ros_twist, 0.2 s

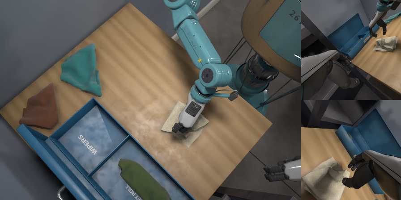R 509 -87 935, 3 -14 -99, 98 21 0, 35, tips 15 23 124, 21 72 125, 4 74 125. L 438 212 988, 11 -19 -98, -91 37 -17, 36, tips 15 -21 124, 21 -73 125, 4 -73 125. Base. Camera 724 -43 1773, -22 -20 -96, -70 72 1

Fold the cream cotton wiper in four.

right_twist: {linear: {x: 0.000, y: 0.000, z: 0.000}, angular: {x: 0.00, y: 0.00, z: 0.00}}
right_gripper: {position: 0.038}
right_thumb: {thumb_x: 0.000, thumb_y: 0.000, thumb_z: 0.000}
right_index: {index_x: 0.000, index_y: 0.000, index_z: 0.000}
right_middle: {middle_x: 0.000, middle_y: 0.000, middle_z: 0.000}
left_twist: {linear: {x: 0.000, y: 0.000, z: 0.000}, angular: {x: 0.00, y: 0.00, z: 0.00}}
left_gripper: {position: 0.037}
left_thumb: {thumb_x: 0.000, thumb_y: 0.000, thumb_z: 0.000}
left_index: {index_x: 0.000, index_y: 0.000, index_z: 0.000}
left_middle: {middle_x: 0.000, middle_y: 0.000, middle_z: 0.000}
cmd_vel: {linear: {x: 0.000, y: 0.000}, angular: {z: 0.00}}
